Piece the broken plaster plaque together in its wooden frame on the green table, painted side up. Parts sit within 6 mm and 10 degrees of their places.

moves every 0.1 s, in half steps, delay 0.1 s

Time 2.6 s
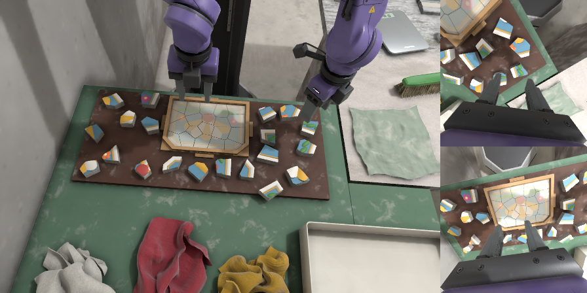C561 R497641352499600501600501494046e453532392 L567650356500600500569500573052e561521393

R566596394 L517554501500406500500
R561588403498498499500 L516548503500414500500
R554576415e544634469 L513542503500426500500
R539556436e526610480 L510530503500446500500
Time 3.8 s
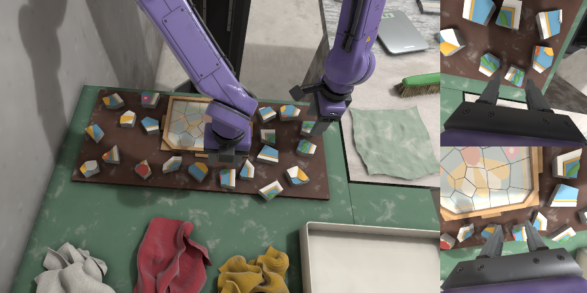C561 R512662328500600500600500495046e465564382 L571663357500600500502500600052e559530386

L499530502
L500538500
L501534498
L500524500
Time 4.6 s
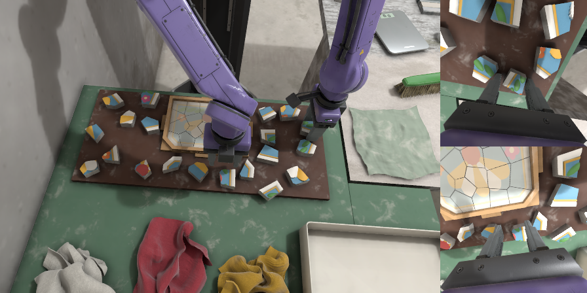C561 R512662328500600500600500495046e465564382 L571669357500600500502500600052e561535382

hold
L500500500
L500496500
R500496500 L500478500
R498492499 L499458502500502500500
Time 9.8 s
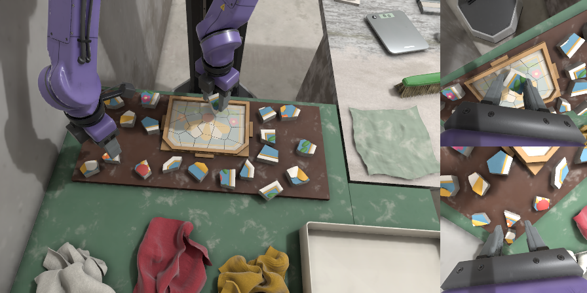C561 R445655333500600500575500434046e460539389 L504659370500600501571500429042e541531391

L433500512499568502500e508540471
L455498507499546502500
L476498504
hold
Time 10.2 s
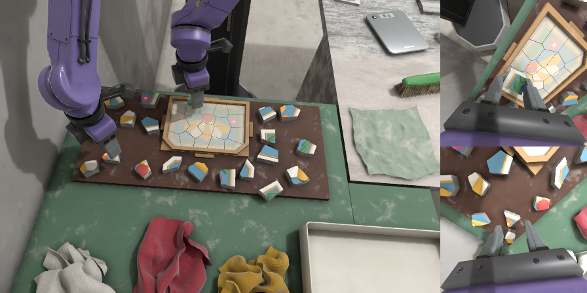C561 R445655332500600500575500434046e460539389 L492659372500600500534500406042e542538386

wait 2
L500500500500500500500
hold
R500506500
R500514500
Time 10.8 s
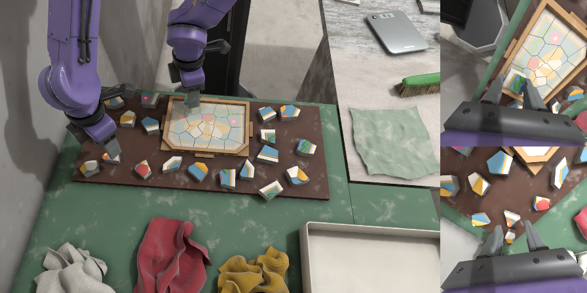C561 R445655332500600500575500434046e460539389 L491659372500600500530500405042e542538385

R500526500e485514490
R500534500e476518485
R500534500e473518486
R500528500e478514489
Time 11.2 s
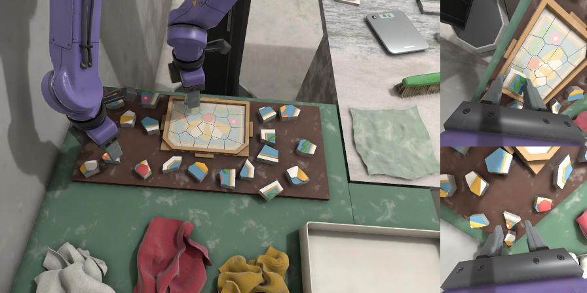C561 R445659333500600500575500434046e458541387 L491659372500600500530500405042e542538385

R500526500e484514492 L500508503
R500534503 L500524503e500524487
R500538500 L500538503e500536482
R500538500 L500544500e499542479
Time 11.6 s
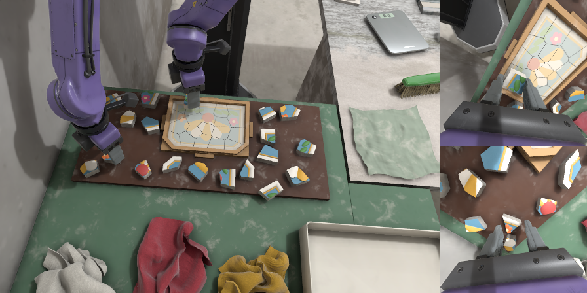C561 R445663333500600500575500434046e455544385 L491660372500600500530500405042e542539385

R498530499 L500536500e501536483
R500520500 L500524503e504526485
R500510500 L500512503e506518489
hold
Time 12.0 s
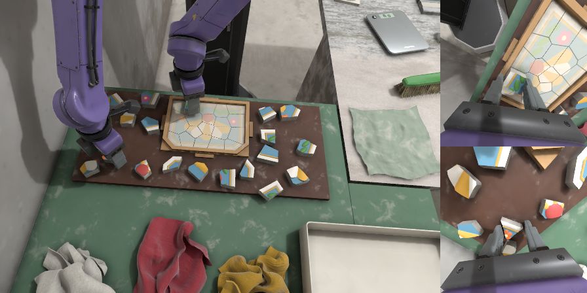C561 R445669332500600500575500434046e455548384 L490666372500600500530500405042e542545382

R502502501500500500482 L500502500500500500510
L500500500500500500506
hold
hold
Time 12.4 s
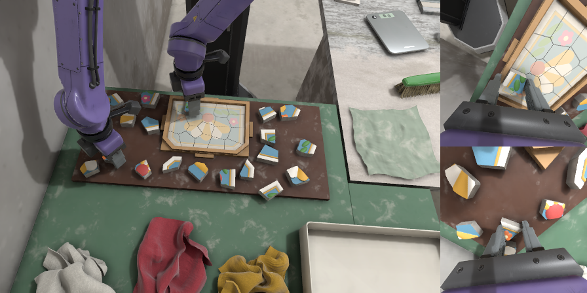C561 R445670332500600500575500434037e455549384 L491667372500600500530500405048e543546381

R499488502 L502494501
R499468502 L502482501
R503448503500492500500 L503472497500494500500
R509442508500478500500 L509470489500482500500
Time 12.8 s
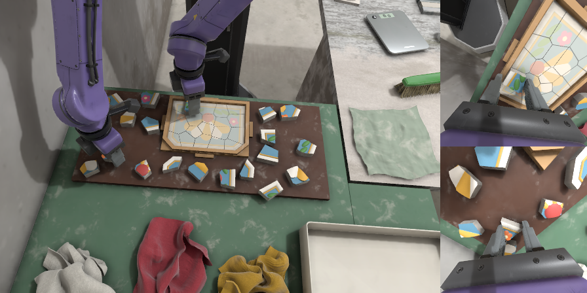C561 R445667332500600500575500434037e455547384 L491665372500600500530500405048e543546381

R520450519500456500500 L520476475500460500500
R531466528500430500500 L533484460501432498500
R542480540500404500500 L544492443501406498507
R552490547502382501500 L551496431500386500500e513486503
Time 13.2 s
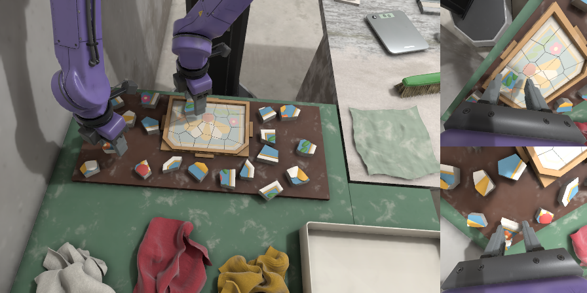C561 R448659336500600499590500457037e455539387 L494662368500600500553500415048e545542382

R559496554502368501500 L558500423500374500500e513490500
R562498556502362501500 L563502420500368500500e511494499
R564500558501358498500 L564502418500364500500e508496499
R564500558501358498500 L564502418498364499500e507500498
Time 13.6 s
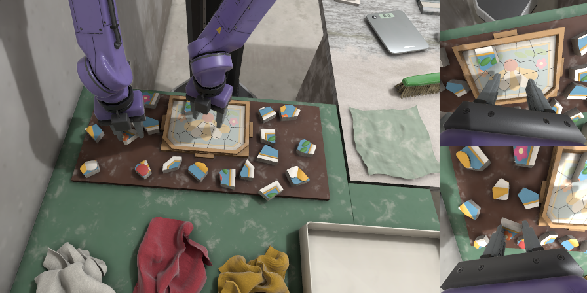C561 R457659344499600500596501528037e454534390 L504662356500600501595500470055e547540382

R562500556501358498500 L564502418498364499500
R562500556500358500500 L563502420498364499500
R564500558500358500500 L564502418500364500500
R564498558500358500500 L564500418500364500500
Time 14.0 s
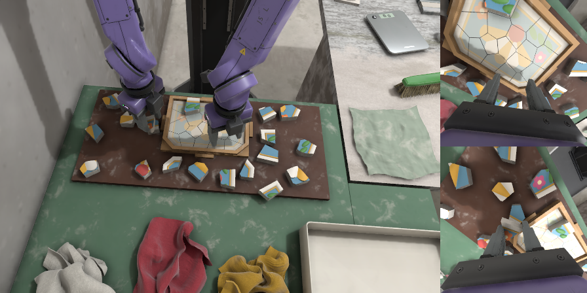C561 R467659354500600500546500589037e452531392 L514662343500600500589500546055e548540382

R561498555500366500500 L561500423500372500500
R553500549500380500500 L554502431498384499500
R542500540500404500500 L543502445498406499500
R530500527501432498500 L529500459498434499500
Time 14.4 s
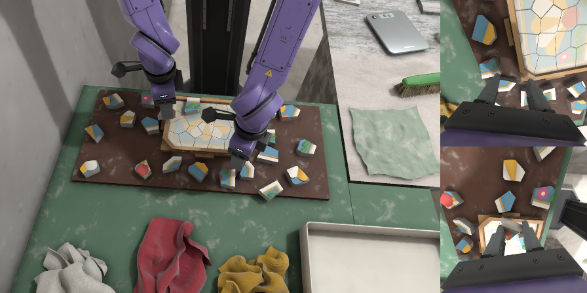C561 R477659363500600500473500596037e452529393 L524662330500600500537500593055e548544380

R517500517501458498500 L516500477500460500500
R508500509
hold
hold
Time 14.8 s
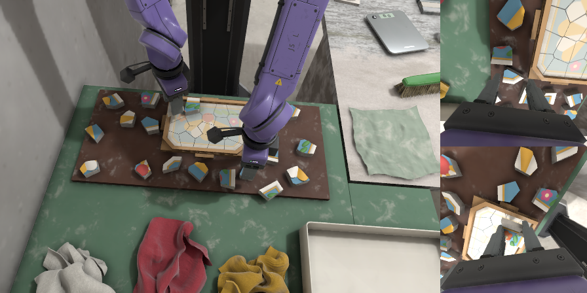C561 R480659366500600500450500587037e451530393 L527662326500600500514500599055e547546380

hold
hold
R500516500 L500516500
R500532500 L503532500
R500542503 L503540500e503528490
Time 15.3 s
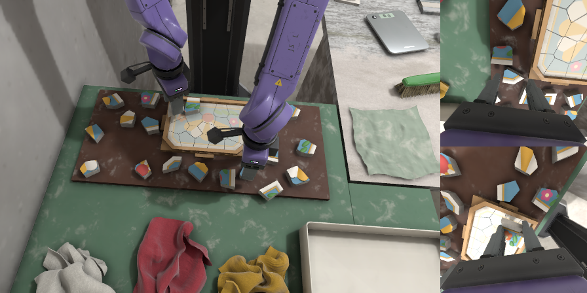C561 R480660366500600500450500587037e451530393 L527663326500600500514500599055e547546380

R500540503 L501534498e503526490
R500530503 L500524500e504518493
R499518504 L499514502
hold
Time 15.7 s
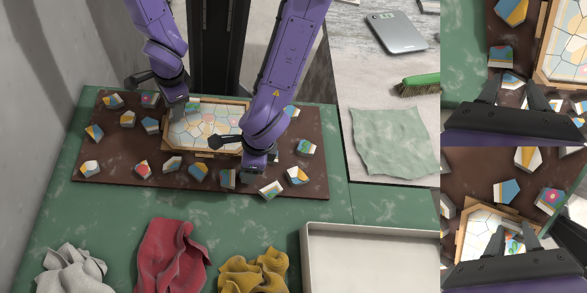C561 R480666366500600500450500587037e454534390 L528669326500600500514500599055e547550378

R499504502500500500510 L500502500500500500481
R500502500500500500506
hold
R500500500 L500500500
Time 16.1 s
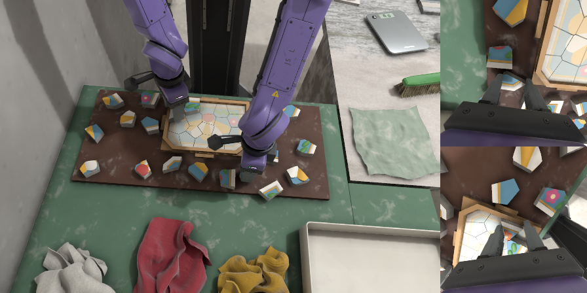C561 R480667366500600500450500587043e455535390 L528669326500600500514500599046e548551378

R500498500 L500496500
R499488502 L500478500
R500476500 L499458502500502500500
R496470499500502500500 L498444506500512500500
R491472495500504500500 L494444513500528500500
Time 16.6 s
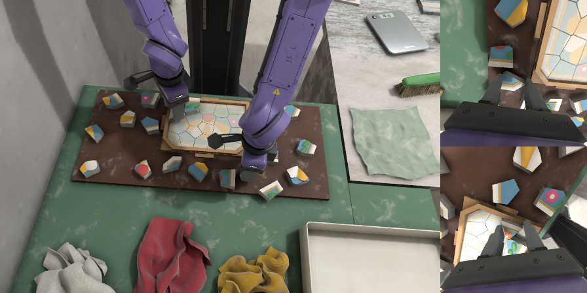C561 R480665366500600500450500587043e454534391 L528667326500600500514500599046e548549378

R480480489500510500500 L491458521500554500500
R471488484500514500512 L485474531500578500500
R462496480500518500500 L483488540500600500500
R458500476500520500500 L478494546500616500500e529480503
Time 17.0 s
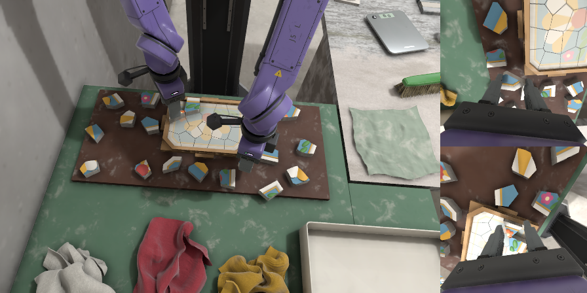C561 R477662365500600500454500589051e451531392 L526659329500600500538500592046e549542381

R453504475500522500500 L475498552500626500500e533486498
R452504474499522502500 L475498552500628500500
R457504477499520502500 L476500548500620500500
R462502480500516500500 L481500542502604501500
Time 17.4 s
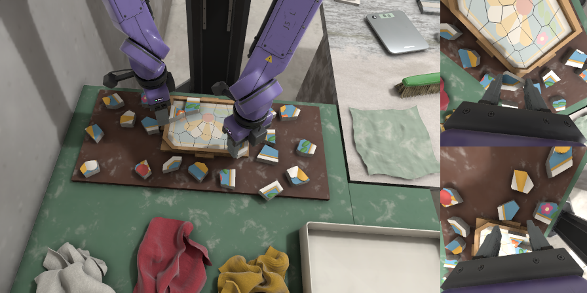C561 R470662361500600500465500594055e446532391 L522659337500600500588500548046e554539381

R474502484500512500500 L485500531502578501500
R480500489500508500500 L491500521502552501500
L495500512
hold
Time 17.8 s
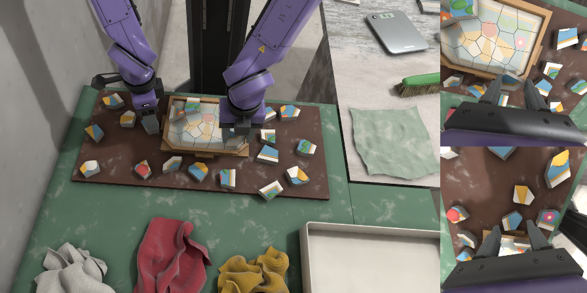C561 R465662358500600500473500596055e443533390 L520659343500600500600500499046e557539381

hold
R500500500
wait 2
R500518500 L499516502498502499500
R500534500 L499532502
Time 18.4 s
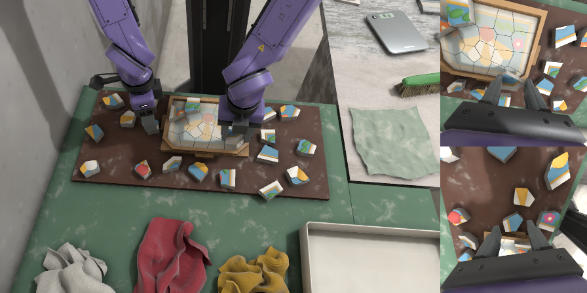C561 R464662358500600500473500596055e443533390 L519659343499600500600501495046e557539381

R500540500 L499542502
R501534498 L500540497
R500524500 L501530498
R500514500 L501518498
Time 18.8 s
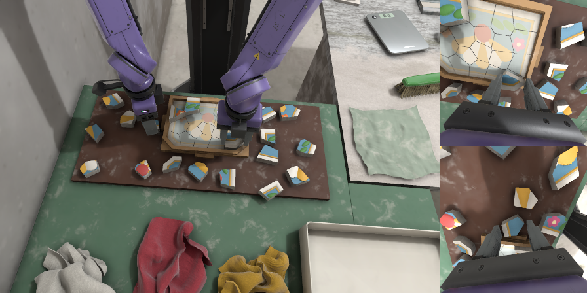C561 R464668357500600500473500596055e444537388 L519664343500600500600500494046e555542379

hold
R500502500500500500481 L500504500500500500510
L500502500500500500506
hold
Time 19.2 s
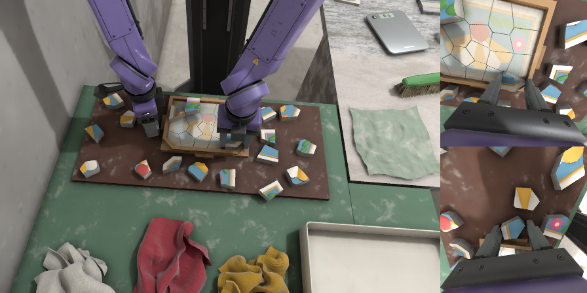C561 R464669357500600500473500596046e445538387 L519667343500600500600500494056e555544378

hold
R500498500 L500498500
R500478500 L500488500
R503458500 L502476501500502500500
R511444496500504500500 L508470509500512500500
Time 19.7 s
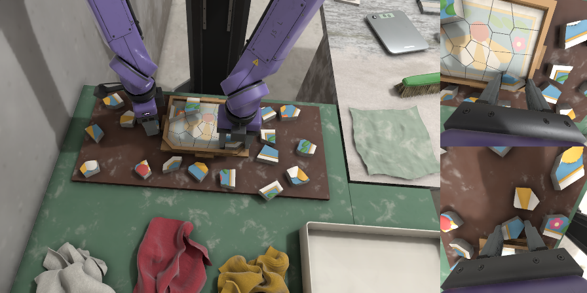C561 R464669357500600500473500596045e445538387 L519667343500600500600500494052e555544379

R521444494500510500500 L519472524500524500500e529472508
R541458485500516500500 L537480543500546500500e544470510
R560472474500524500500 L554490560500566500493
R578486465500530500500 L570496578500588500500
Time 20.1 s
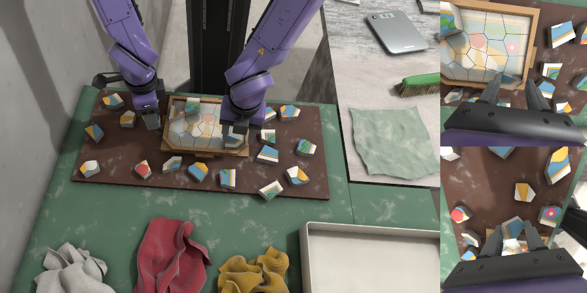C561 R467660356500600500477500597045e444532391 L522662346500600500598500482052e558539380

R589494461500534500500 L580502589500600500500
R589498461500534500500 L577504589502598501500
R579500467500530500500 L568504581503588500500e552478512
R559500476498522499500 L550502562501566498500e539486509
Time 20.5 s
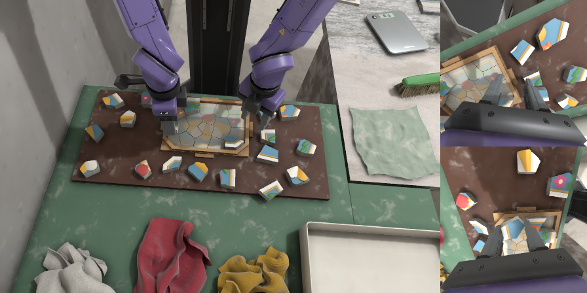C561 R480659351500600500495500600045e453535390 L534662359500600499577500436045e568534383

R540500483498516499500 L534502541501544498500e525490507
R520500491 L518500522500524500500e512496505
hold
L502500504
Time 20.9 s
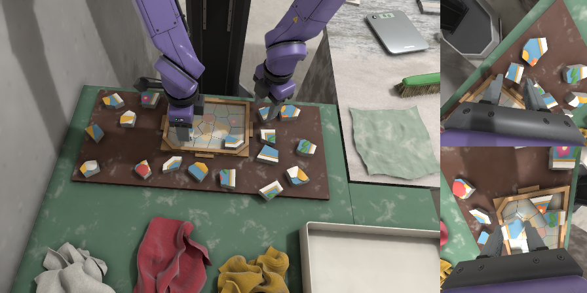C561 R489659347500600500506500600045e459537390 L541662368499600500552500415045e573531384

hold
hold
R500516500 L500518500
R499532502500498500500 L500532500
R498544499 L500540500
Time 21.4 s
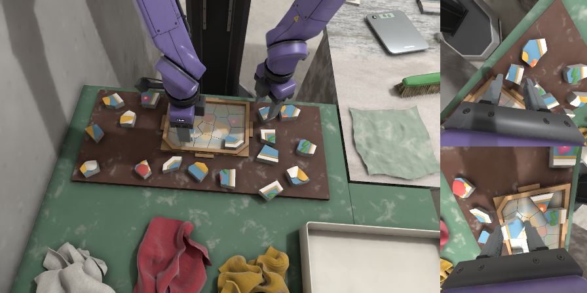C561 R489659347500600500506500600045e459538389 L541663368499600500552500414045e573532384

R498542499 L500534500
R500530497 L500524500
R500518500 L502514501
R500508500
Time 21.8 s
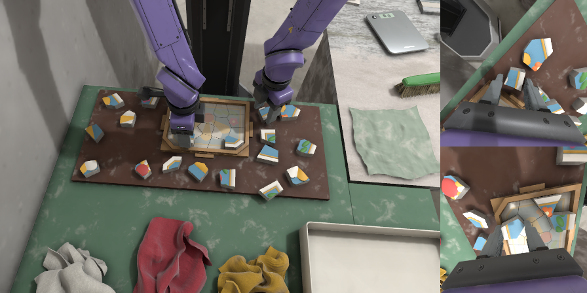C561 R489666347500600500506500600045e461542387 L541669368500600500552500414045e569535382

R500504500500500500510 L500502500500500500481
R500500500500500500506
hold
hold
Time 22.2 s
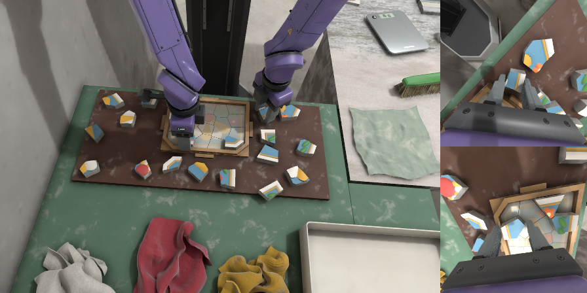C561 R489667347500600500506500600051e461543387 L541669368500600500552500414036e568536381

R500498500 L500498500
R500488500 L500478500
R499478502500502500500 L498458499
R491470505500512500500 L493444496500502500500
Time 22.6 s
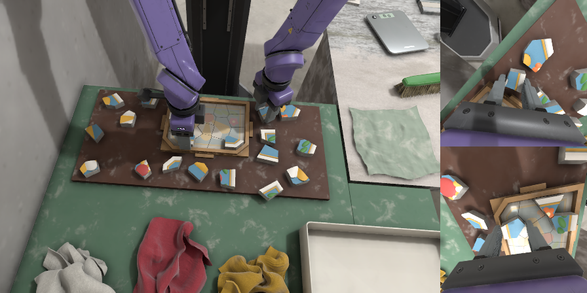C561 R489666347500600500506500600051e461543387 L541668368500600500552500414036e569536382

R480472512500528500500 L487444494500506500500
R462478521500554500500 L476458485501512498500
R448488529500578500494 L464474478501518498500e517506498
R431496540500602500500 L451488468500524500500e506520487
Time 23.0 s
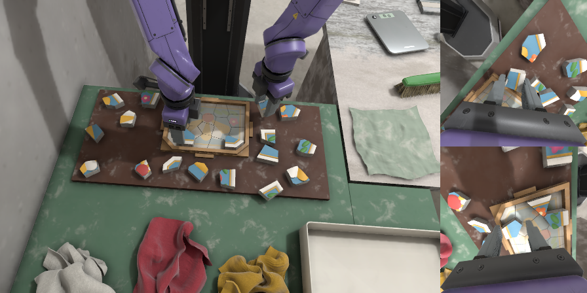C561 R485662349500600500524500597051e460538389 L538660367500600500548500413036e574531385

R419500545500618500500 L444494464500528500500e497528482
R413500550502626501500 L439498461499530502500e489532478
R410502550500630500500 L439500461500530500500e484534479
R410502550501632498500 L438500459499530502500e481536479
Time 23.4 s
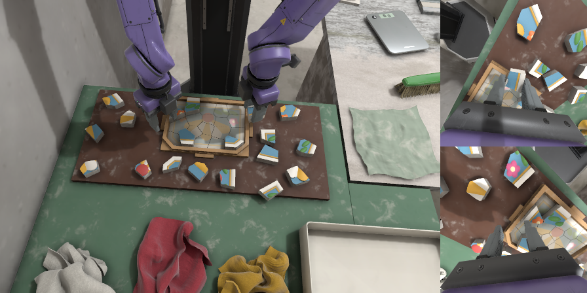C561 R472661356500600500578500562045e460533393 L530659361500600500534500406036e574535382

R410502550500632500500 L438500459499530502500e480536481
R410502550502632501500 L438498459499530502500e477536481
R411502551502632501500 L439498461500530500500e474538481
R410502553500632500500 L439500461500530500500e473538483
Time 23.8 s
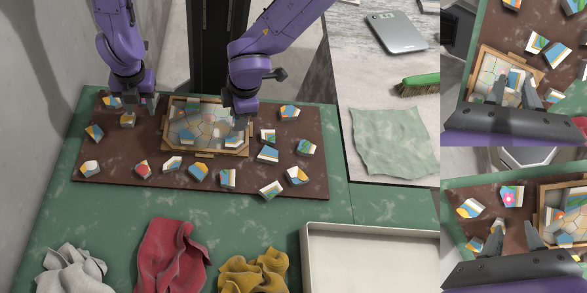C561 R457662364500600500600500491045e458529395 L520659354500600500518500402036e571541379

R411502551500630500500 L439500461500530500500e471540484
R418502547500620500500 L442500463499528502500e472536487
R429502540500604500500 L450498469499524502500e475532490
R449500531500576500500 L465500476499518502500e482522493
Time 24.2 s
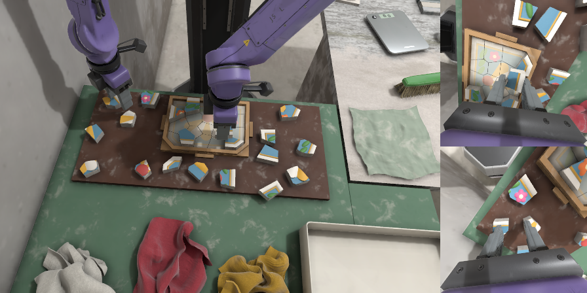C561 R443662372500600500569500427045e451527395 L510659347500600501501501400036e566547376

R467500522502550501500 L476500485499512502500e488516495
R483500512502526501500 Le491506498
hold
hold
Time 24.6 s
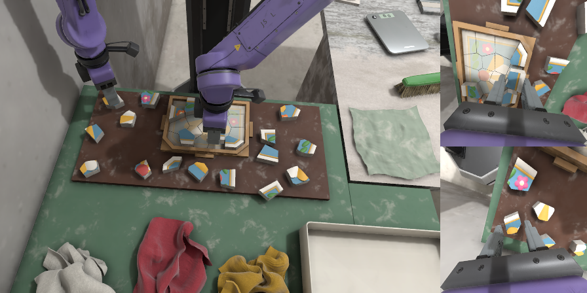C561 R437662375500600500545500411045e447526395 L506659345500600500494500400036e564550375

hold
hold
R498514499 L502516501
R498526499 L503530500
R498534499 L504542501
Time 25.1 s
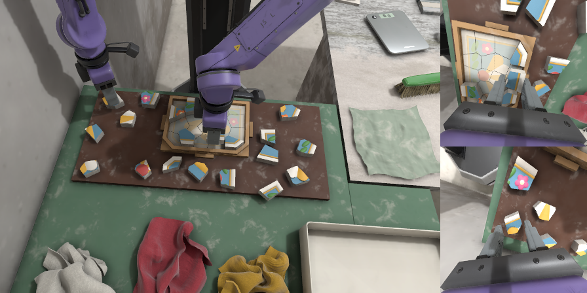C561 R437663375500600500545500410045e447527395 L506660345500600500494500400036e563550375

R498530499 L504540498
R500522500 L504530498
R502514501 L504518498
L503508500
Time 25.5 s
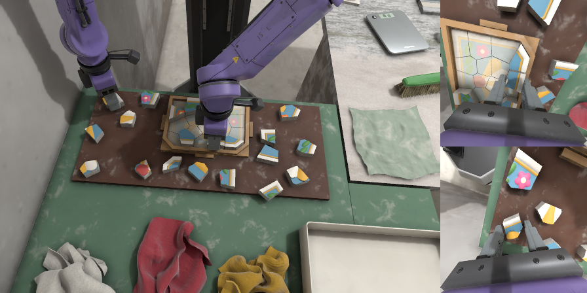C561 R437668375500600500545500411045e445531392 L507666345500600500494500400036e562554374

R500502500498500499481 L502504501501500498510
L500502500501500498506e501506498
R500500500 Le504506498
hold
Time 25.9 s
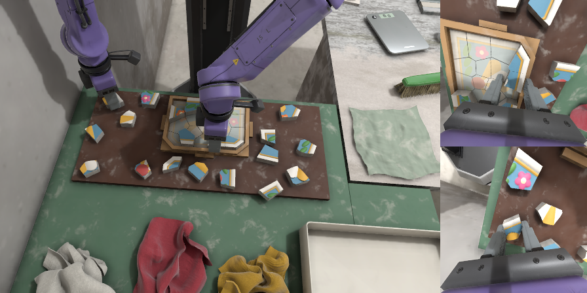C561 R437669375500600500545500410036e444532391 L507667345500600501494501400046e562555374

hold
hold
hold
hold
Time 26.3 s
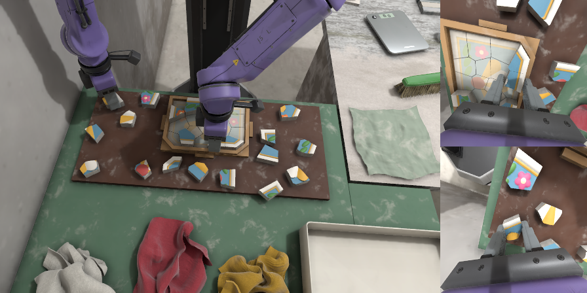C561 R437669375500600500545500411036e444531391 L507667345500600501494501400042e562556374

R500498500 L500498500
R500480500 L500488500
R500460500500498500500 L502476501
R507448498502488501500 L507470504498494499500
R515448494502472501500 L514470509500488500500
R531462487500444500500 L527480514500476500500
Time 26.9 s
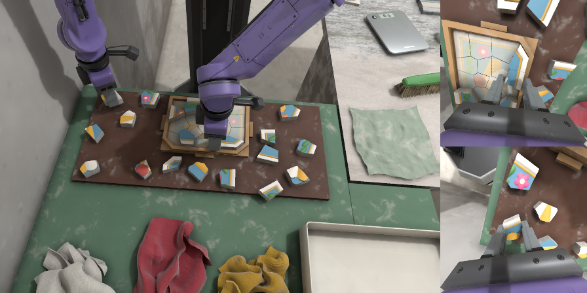C561 R437664375500600500546500411036e446527394 L507664345500600500495500400042e563553374

R543476479500420500500 L537488518500466500522
R560488471500394500500 L549496522500454500500
R566494466500376500500 L558498527500446500500e523462513
R573498464500366500500 L563500531500442500500e524462515
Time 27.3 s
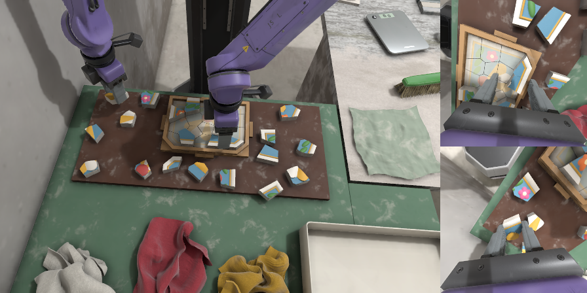C561 R443659372500600500577500436036e451524397 L512661347500600500512500401064e565548376

R576500464500362500500 L564500532500442500500
R578500465500362500500 L563502531500442500500
R576500464498362499500 L564502529500442500500
R575498466498362499500 L564502529501442498500
